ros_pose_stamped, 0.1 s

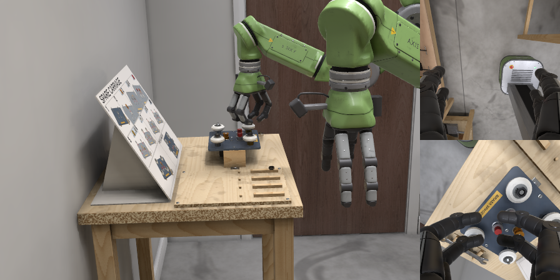R 498 -310 921, 2 -2 -100, 76 65 0, 19, tips 18 -18 131, 18 18 131, -18 17 130, -18 -17 130. L 386 363 1009, 0 0 -100, 0 -100 0, 126, tips 18 74 147, 18 -74 147, -18 -74 147, -18 74 147. Base. Camera 584 1164 1336, 2 -95 -30, -100 -1 -5
right_pose: {position: {x: 0.4979, y: -0.3101, z: 0.9211}, orientation: {x: 0.421, y: 0.907, z: -0.006, w: 0.012}}
right_gripper: {position: 0.0194}
right_thumb: {thumb_x: 0.0180, thumb_y: -0.0178, thumb_z: 0.1308}
right_index: {index_x: 0.0184, index_y: 0.0175, index_z: 0.1311}
right_middle: {middle_x: -0.0184, middle_y: 0.0169, middle_z: 0.1302}
right_ring: {ring_x: -0.0184, ring_y: -0.0169, ring_z: 0.1304}
left_pose: {position: {x: 0.3856, y: 0.3634, z: 1.0091}, orientation: {x: -1.000, y: 0.000, z: 0.001, w: 0.001}}
left_gripper: {position: 0.1261}
left_thumb: {thumb_x: 0.0184, thumb_y: 0.0740, thumb_z: 0.1466}
left_index: {index_x: 0.0184, index_y: -0.0741, index_z: 0.1465}
left_middle: {middle_x: -0.0184, middle_y: -0.0741, middle_z: 0.1465}
left_ring: {ring_x: -0.0184, ring_y: 0.0741, ring_z: 0.1465}
base: {forward: 0.0000, left: 0.0000, turn_left: 0.000}

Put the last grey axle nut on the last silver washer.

right_pose: {position: {x: 0.5001, y: -0.2849, z: 0.9217}, orientation: {x: 0.179, y: 0.984, z: -0.001, w: 0.017}}
right_gripper: {position: 0.0199}
right_thumb: {thumb_x: 0.0180, thumb_y: -0.0180, thumb_z: 0.1308}
right_index: {index_x: 0.0184, index_y: 0.0183, index_z: 0.1311}
right_middle: {middle_x: -0.0184, middle_y: 0.0166, middle_z: 0.1303}
right_ring: {ring_x: -0.0184, ring_y: -0.0166, ring_z: 0.1305}
left_pose: {position: {x: 0.3854, y: 0.3635, z: 1.0092}, orientation: {x: -1.000, y: 0.000, z: 0.000, w: 0.000}}
base: {forward: 0.0001, left: 0.0000, turn_left: 0.000}
